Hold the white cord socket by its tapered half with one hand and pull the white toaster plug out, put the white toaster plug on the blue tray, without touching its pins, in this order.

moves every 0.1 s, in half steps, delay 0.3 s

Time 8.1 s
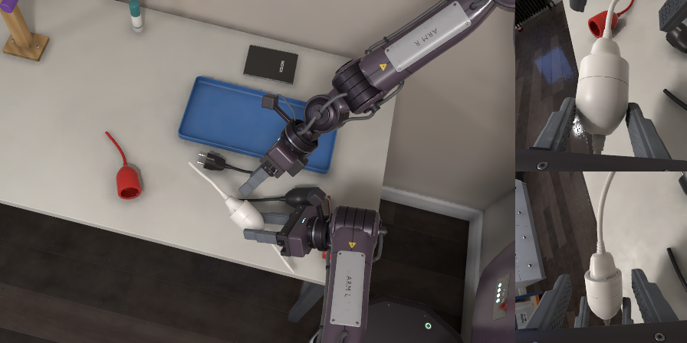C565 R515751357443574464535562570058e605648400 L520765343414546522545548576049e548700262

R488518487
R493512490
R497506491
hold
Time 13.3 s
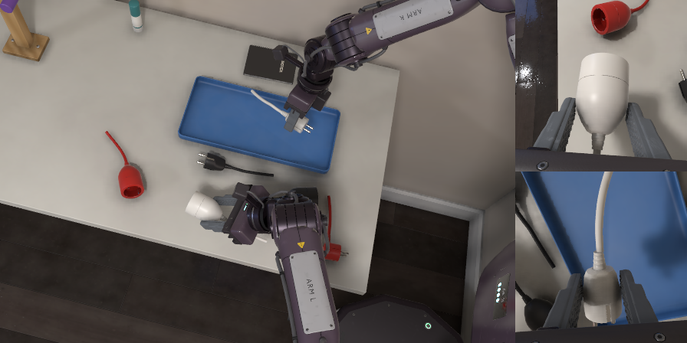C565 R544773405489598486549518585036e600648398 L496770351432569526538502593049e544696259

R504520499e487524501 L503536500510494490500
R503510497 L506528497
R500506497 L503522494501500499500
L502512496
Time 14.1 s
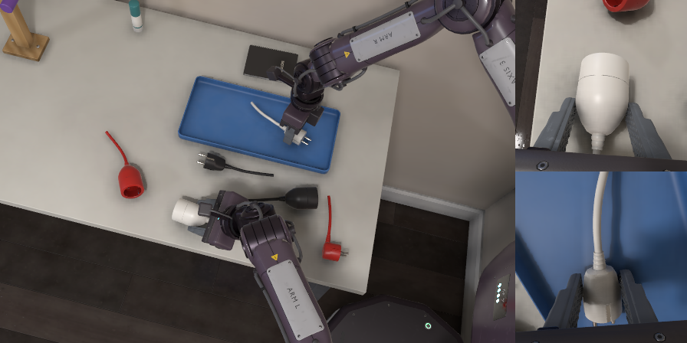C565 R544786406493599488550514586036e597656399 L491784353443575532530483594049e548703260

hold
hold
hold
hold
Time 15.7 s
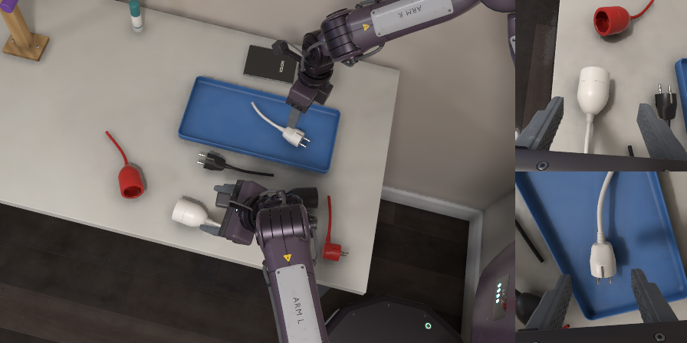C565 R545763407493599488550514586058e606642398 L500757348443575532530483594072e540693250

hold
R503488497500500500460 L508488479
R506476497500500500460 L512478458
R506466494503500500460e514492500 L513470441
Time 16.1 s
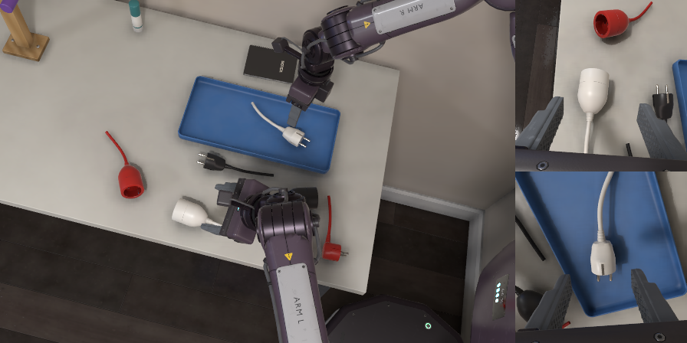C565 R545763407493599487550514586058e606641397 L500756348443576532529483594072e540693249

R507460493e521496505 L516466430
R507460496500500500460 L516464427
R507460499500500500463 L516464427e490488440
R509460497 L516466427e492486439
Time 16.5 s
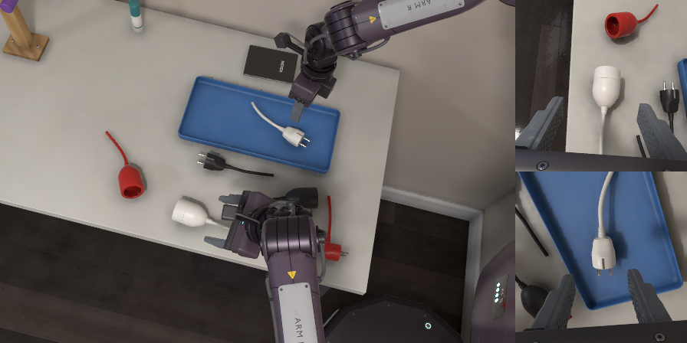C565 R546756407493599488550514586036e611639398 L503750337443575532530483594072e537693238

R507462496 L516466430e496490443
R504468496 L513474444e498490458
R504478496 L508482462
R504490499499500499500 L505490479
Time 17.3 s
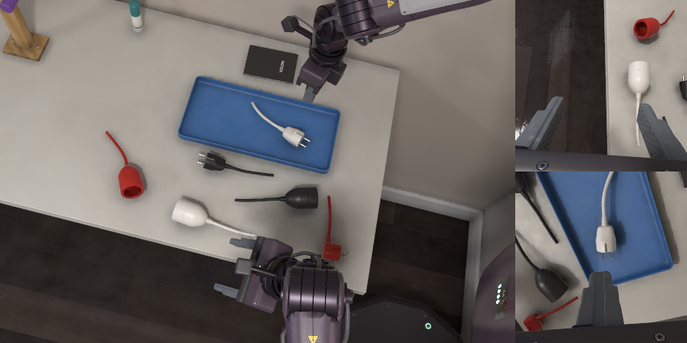C565 R548745407494599488550514586000e616633396 L507740316443575532530483594072e536689220

R501496499501500501500 L503498497
R500494508501502504500
R499492520501504507500
R501492530501504513500
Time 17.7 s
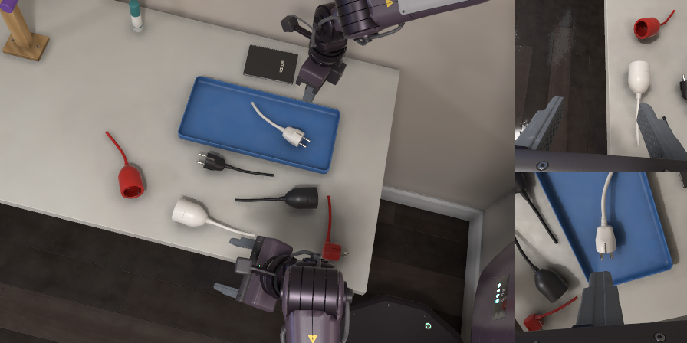C565 R548745407493599488550514586000e616633396 L507740316443576532529483594072e536689220

R499490540501506516500e532520519
R500488547502506517500e538524522
R501490554505508520500e543528522
R503494558505510523500e546534522
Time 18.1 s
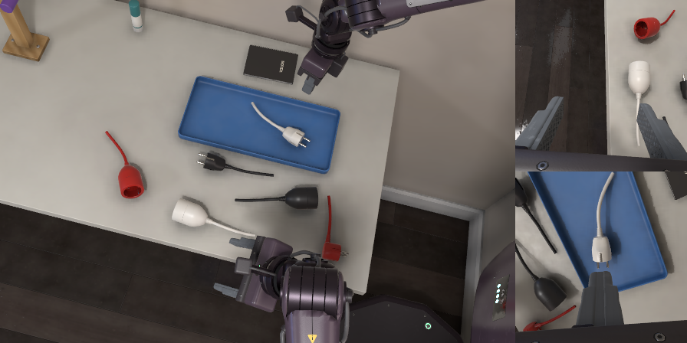C565 R547744414484598489551518584000e622636399 L507740316443576532530483594072e536689220

R504500560504510524500e549542523
R504506560505510526500e550552524
R503516555505510526500e547562524
R499524548505508526500e543572522
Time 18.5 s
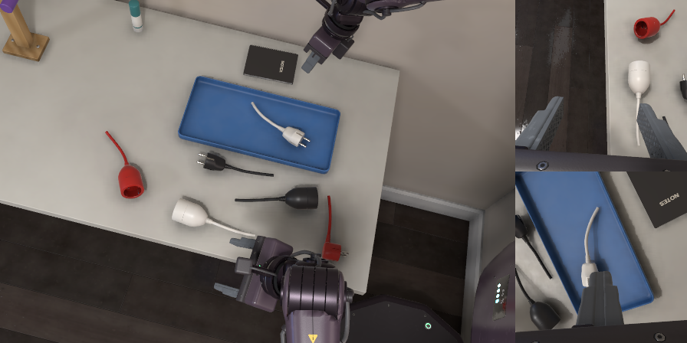C565 R547743427467594493553525581000e634643404 L507740316443576532530483594072e536690220

R493534537504508524500e538582519
R485544525504508524500e529592516
R474552511502506523500e521598513
R459556492502502520500e504604507 Le500498503
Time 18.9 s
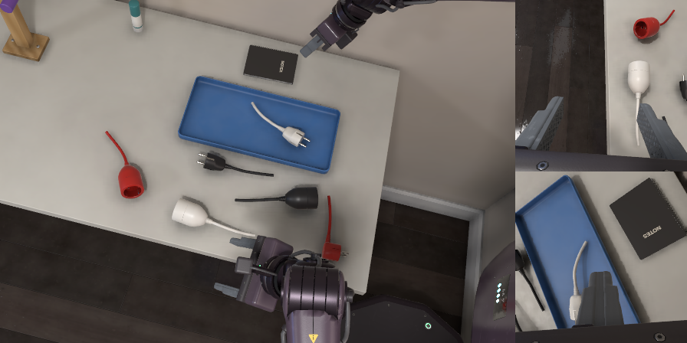C565 R545749439449586498553533578000e645658409 L507740316443576532530483594072e536690220

R444560473504500518500e489608503 Le498500504
R433560456502498517500e477608497
R407548434504492518500e461606490
R402546420505490514500e445596486
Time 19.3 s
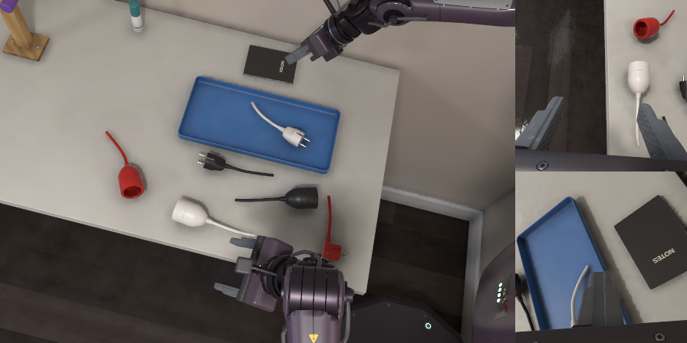C565 R537762439437578500550540577000e646679411 L507741316443576532529483594072e536689220

R393532411508488514500e433584481
R388518399511486512500e423572477
R388506397512484510500e416560472
R391496394517482509500e413548469
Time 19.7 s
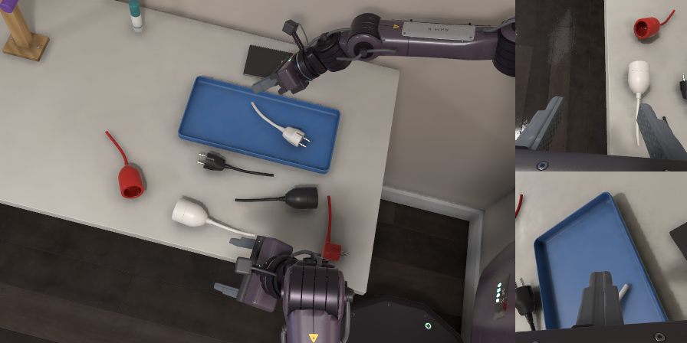C565 R515772422428569497538543582000e635700408 L507740316443576532529483594072e536689220

R398486398521480508500e413534467
R405478406522480506500e415522465
R413474411524480505500
R423470419527480505500
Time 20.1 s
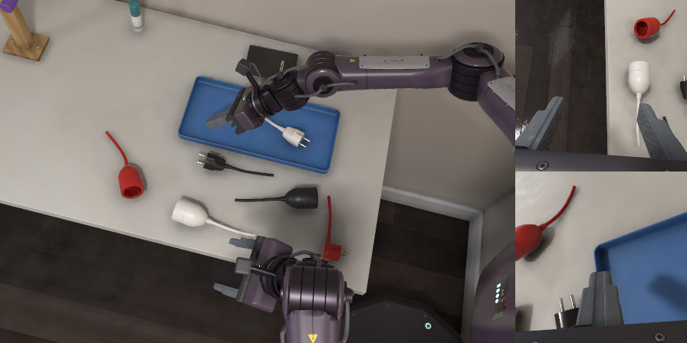C565 R490772398424565495523534591000e617710401 L507740316443576532529483594072e536689220

R434468428525482504500
R445468439524484502500
R455470449523486503500
R464474459518490502500
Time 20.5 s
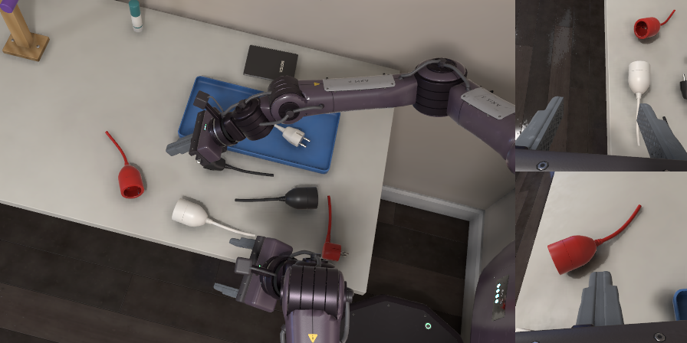C565 R472767380422563496507516598000e601711394 L507740316443576532529483594072e536689220

R477478470513492502500
R486484480510494502500
R495492489
hold
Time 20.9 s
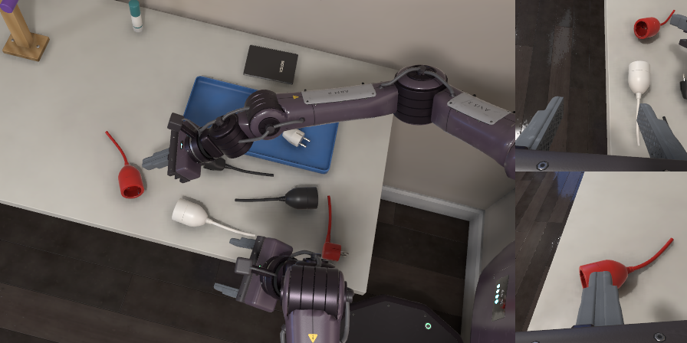C565 R463761371421562497498502600000e593709390 L507740316443576532530483594072e536689220

hold
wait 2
R492514500500498500500
R482534501500494500500
R476544498
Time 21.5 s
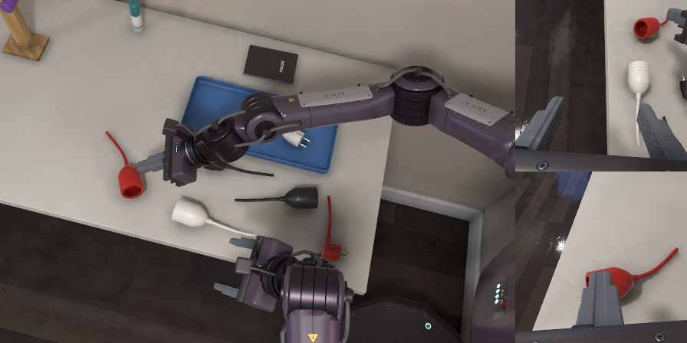C565 R463761370421562498497500600000e592709389 L507740316443576532530483594072e536689220

R476546501
R482536501
R489522500
R496512498
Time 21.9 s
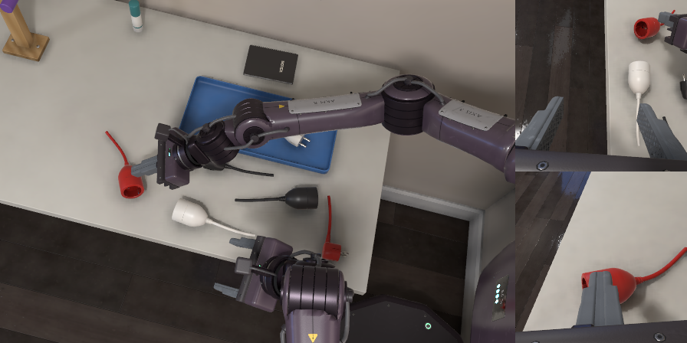C565 R457770370422562495495500600000e586711382 L507740316443576532529483594072e536689220

R502510496
R507512490
R507512487
R506508486
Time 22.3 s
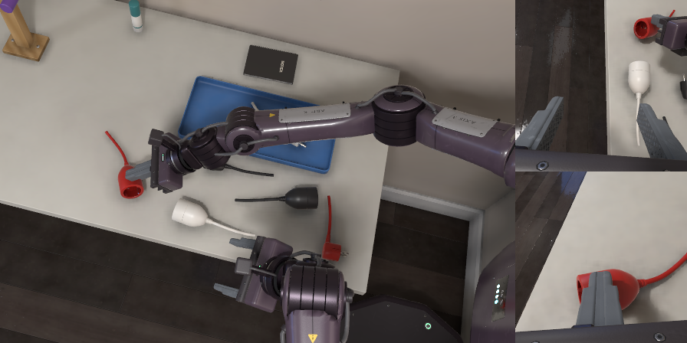C565 R455774370421562496495500600000e584711379 L507740316443575532530483594072e536689220

R505510487
R496508487
R489508488
R483508488
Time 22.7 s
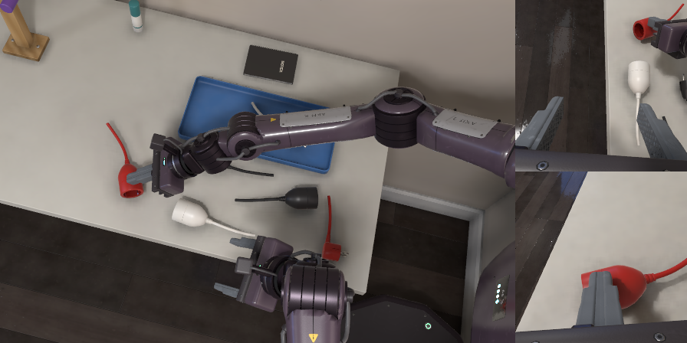C565 R455775369421561496495500600000e584712379 L507740316443575532530483594072e536689220

R479508490
R478510491
R480510491
R482510492
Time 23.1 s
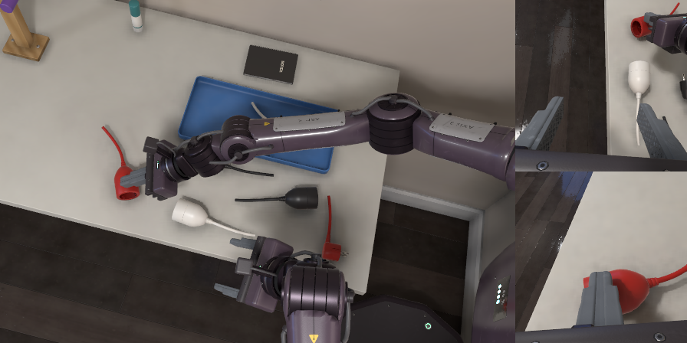C565 R451775367421561496495500600000e579711373 L507740316443575532529483594072e536689220

R482500490
R490496490
R497494494501500501500
R503492497
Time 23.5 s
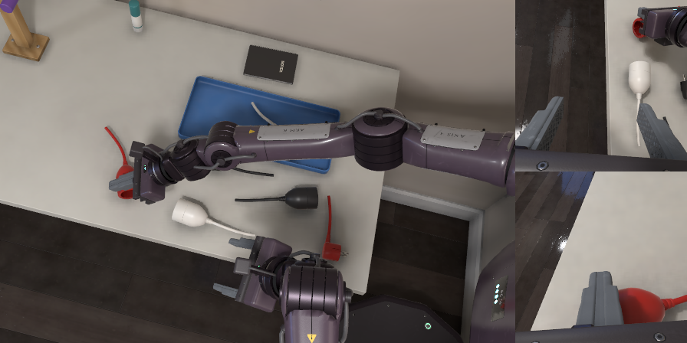C565 R445778365422562495495500600000e572708363 L507741316443576532529483594072e536689220

R507484499
R511472500
R517462500
R531452504
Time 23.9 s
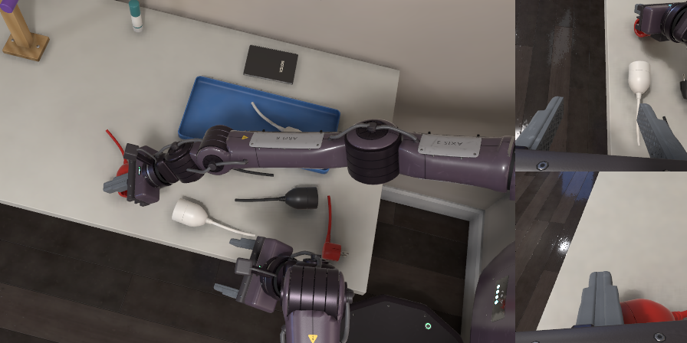C565 R444776364421561496494500600000e570706360 L507740316443575532530483594072e536689220

R544444508
R555442514
R563444514
R553454513
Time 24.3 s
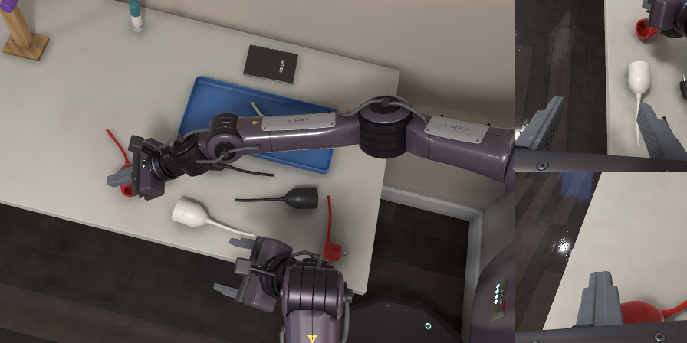C565 R449766366421561496495500600000e579708376 L507740316443576532530483594072e536689220

R539468510
R523484503
hold
R503498497
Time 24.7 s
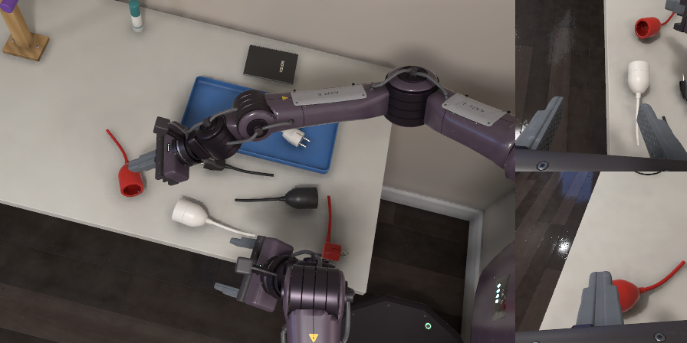C565 R461757369421561496495500600000e590707389 L507740316443575532530483594072e536689220

hold
hold
R501506499e493514490 L503506497e500512500
R501520499e493530490 L503522497e500528500
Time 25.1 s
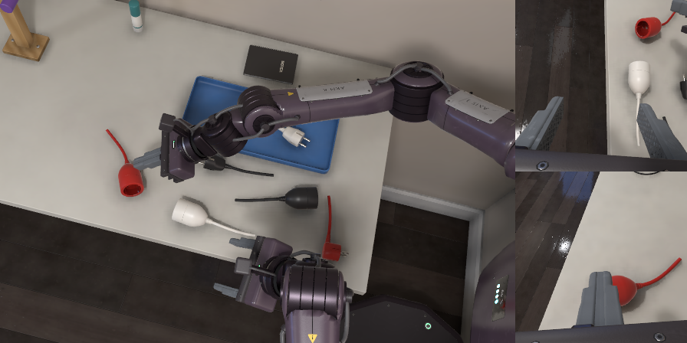C565 R461756370421561496495500600000e591707390 L507740316443576532529483594072e536689220

R503536497e493538493 L501536499e500540500
R500540497e494540494 L501542499e501542499
R502538496e493538496 L501538499e501540499
R503526497e494534497 L503528497e500534500
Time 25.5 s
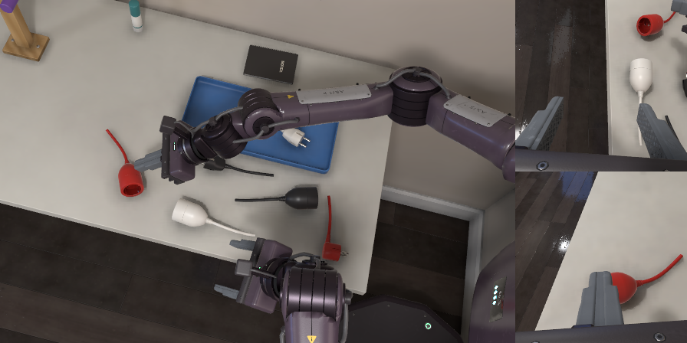C565 R461761370421561496495500600000e591712389 L507745316443576532530483594072e536694220

Re493520496 L503510497
hold
R503498497
hold
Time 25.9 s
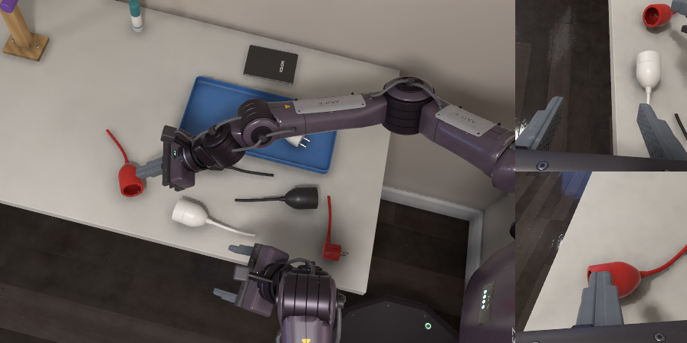C565 R461767370421561496495500600000e591719389 L507752316443576532529483594072e536701220

hold
R487514504498496504500
R474526508498492510500
R474528508
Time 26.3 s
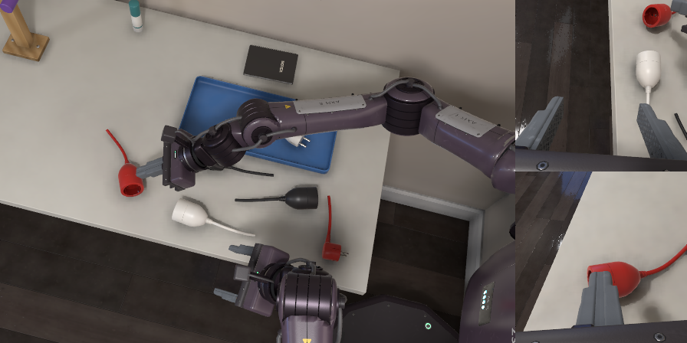C565 R461767370421561496495500600000e591719389 L507752316443576532530483594072e536701220

R481522507
R493516498
R503514494501500501500
R509516492
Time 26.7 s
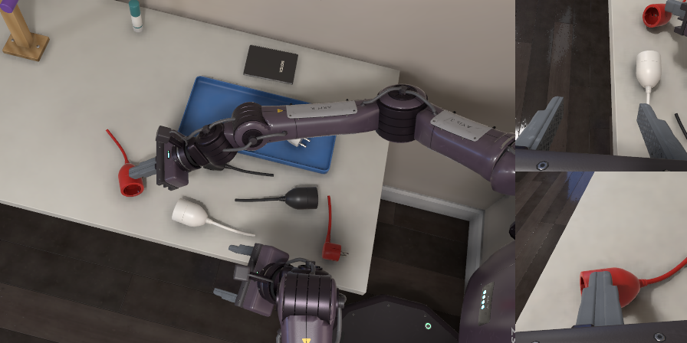C565 R456773372419558492491501600000e587720385 L507752316443576532529483594072e536701220

R506510486
R505508487
R503504492
R503500494
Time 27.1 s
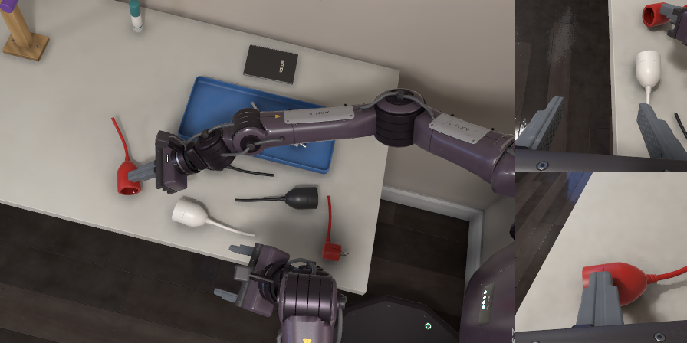C565 R456776370418557492491500600000e587722384 L507752316443575532530483594072e536701220

R504498496
hold
hold
hold
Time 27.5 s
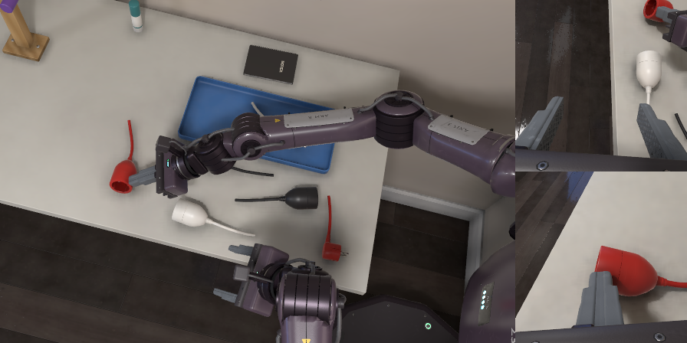C565 R456777369419558493491500600000e588722384 L507752316443576532529483594072e536701220

hold
hold
hold
hold
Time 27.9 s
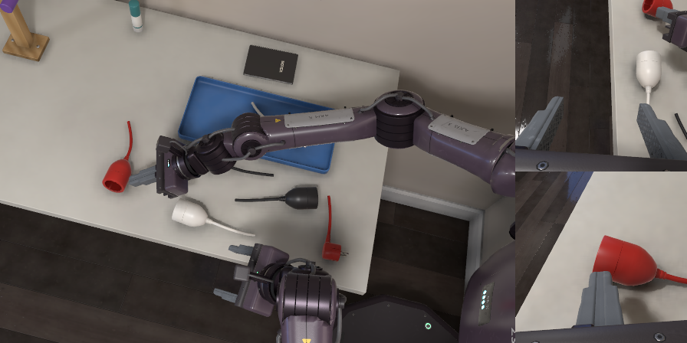C565 R456777369419558493491500600000e588722384 L507752316443576532529483594072e536701220

hold
R501496499e493506498 L503496497e499506501
Re494512500 Le499510501
Re496514501 Le498512504
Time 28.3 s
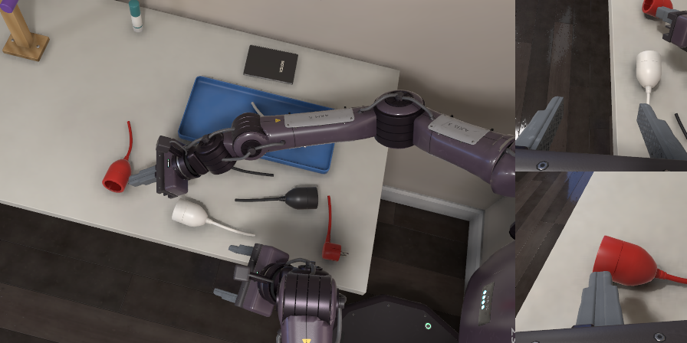C565 R456777369419558493491500600000e588722384 L507752316443576532529483594072e536701220

Re494516503 Le497514506
R503496497e496522504 Le497518506
Re496524504 Le497518506
Re496526504 Le497518506
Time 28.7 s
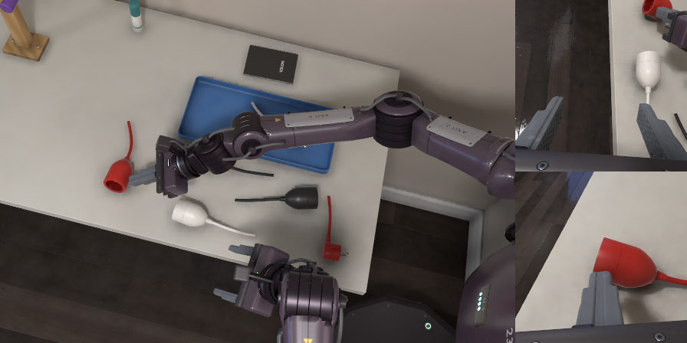C565 R456777369419558493491500600000e588726385 L507752316443576532530483594072e536703221

Re494526503 Le497514506
Re494524503 Le497500503
Re493524501 Le499492501
Re493526501 L501498499e500492500
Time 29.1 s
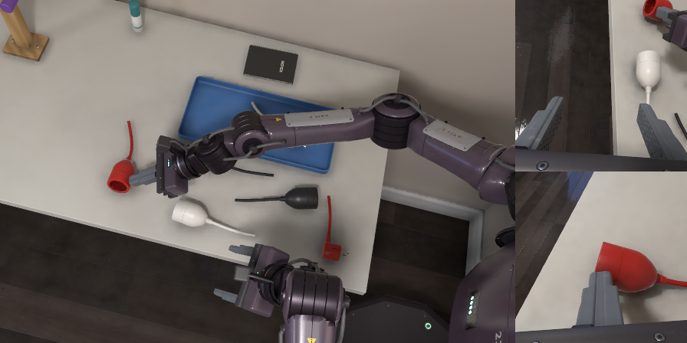C565 R456777369419558493491500600000e588731387 L507752316443576532530483594072e535707222

Re493526501 Le501496501
R501498499e492526500 Le503500500
Re492522500 Le503500500
Re493518498 Le503502500
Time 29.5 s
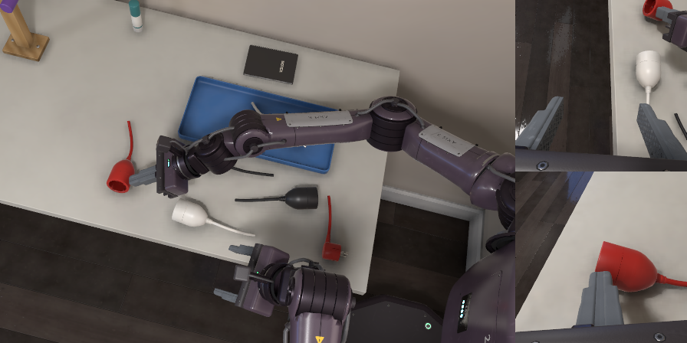C565 R456777369419557493491500600000e588737389 L507751316443575532530483594072e535705223

Re492514497 Le503502500
R503500497 L503500497
Re493506496 Le501504499
hold
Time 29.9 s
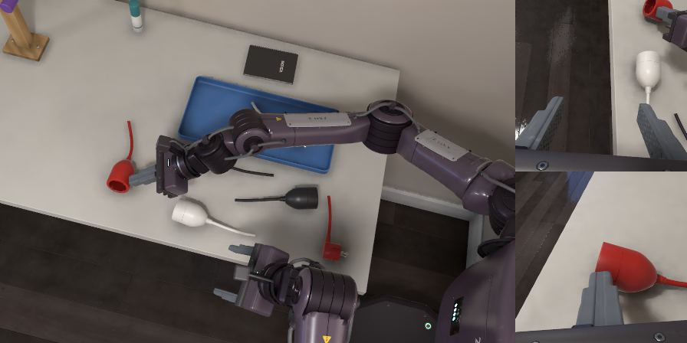C565 R456777369419557493491500600000e588741390 L507751316443576532529483594072e535704223

hold
hold
hold
R508502509500492497540 L496496498501500504500
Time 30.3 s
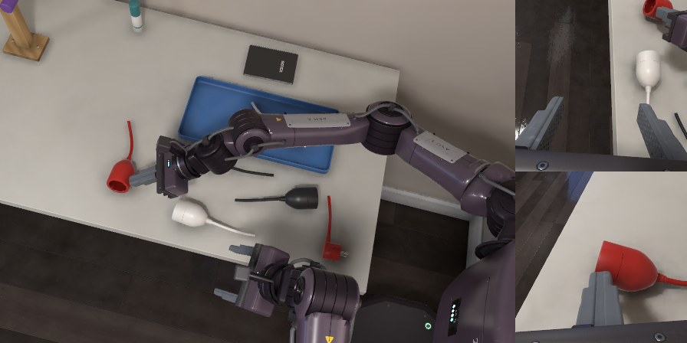C565 R456777369419558493491500600000e588742390 L507751316443576532530483594072e536704223

R515506519502484496540 L492492500503500509500e503486497
R519510532502476496540 L493492501503500509500e504478496
R522516537500470494540 L494490500503500509500e503486494
R514520544500472494540 L492490500503500509500e503488497
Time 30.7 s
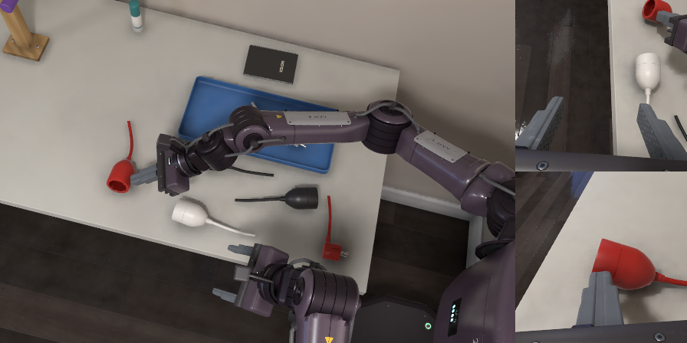C565 R458778371420559488485500599000e588741391 L506751316440573532530483594072e536703222

R504526548500478497540 L492490500503500509500e503488497
R500526544500488500540 L492490500503500509500e503488497
R498520535500496500529 L493490498503500509500e504484499
R490510515
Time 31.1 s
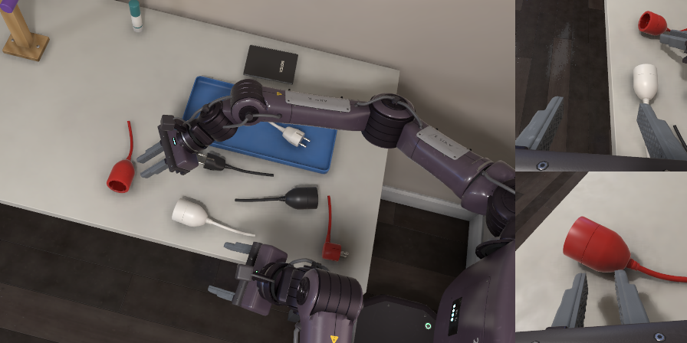C565 R460783382426561472465501594041e586737391 L504749317436569533531484594072e537699221

R482500495
R482498490 L500498497
R485498490
R489498491
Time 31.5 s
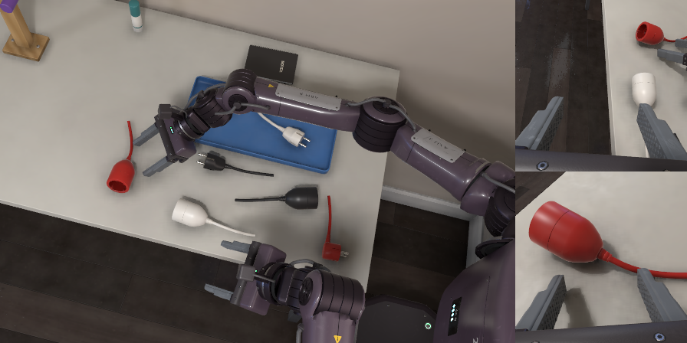C565 R457786386427561471463501593070e581735386 L503748317433566534532484593072e537697221

R489496491
R490498493
R492498491
R497498491
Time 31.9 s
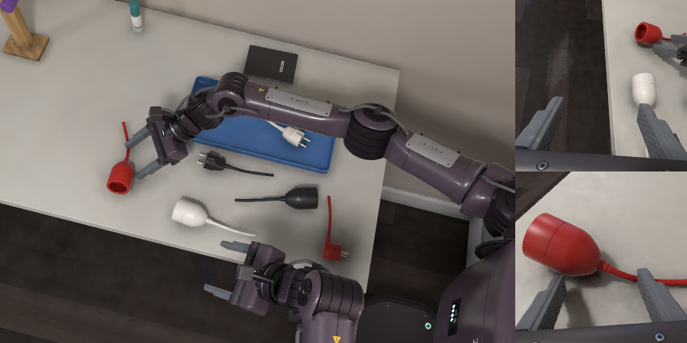C565 R453786385427561471464501593070e576732381 L503748317433566534532484593072e537697221

R502496493
hold
hold
hold
